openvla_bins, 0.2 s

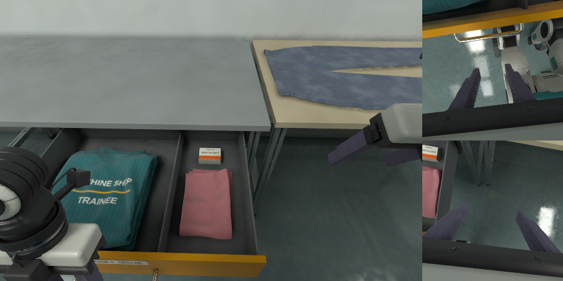R 300 36 408, 1 38 92, 100 2 -2, 102. L -222 267 353, 0 86 51, 100 1 -1, 52. Base. Head 0 46. Camera 612, 0 -70 -72

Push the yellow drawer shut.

128 128 128 128 128 128 203 128 138 140 128 128 128 103 128 128 128 128 128
